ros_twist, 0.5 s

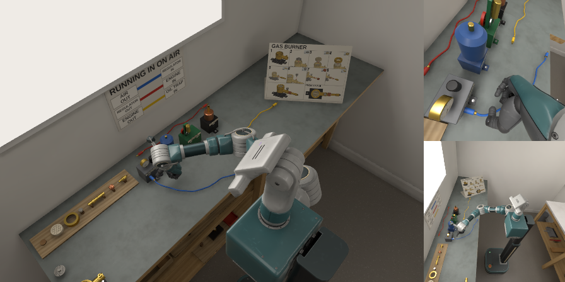R 603 -36 65, 28 37 -89, -13 -90 -41, 13, tips 17 27 107, 17 67 108, 7 43 74, -10 40 66, -21 39 59. Base. Camera -106 364 1227, 46 -45 -77, -72 -69 -3

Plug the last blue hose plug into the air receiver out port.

twist: {linear: {x: -0.084, y: -0.104, z: -0.004}, angular: {x: -0.13, y: 0.11, z: -0.68}}
gripper: {position: 0.013}
thumb: {thumb_x: 0.000, thumb_y: 0.000, thumb_z: 0.000}
index: {index_x: 0.000, index_y: 0.000, index_z: 0.000}
middle: {middle_x: 0.000, middle_y: 0.000, middle_z: 0.000}
ring: {ring_x: 0.000, ring_y: 0.000, ring_z: 0.000}
little: {little_x: 0.000, little_y: 0.000, little_z: 0.000}
cmd_vel: {linear: {x: 0.000, y: 0.000}, angular: {z: 0.000}}
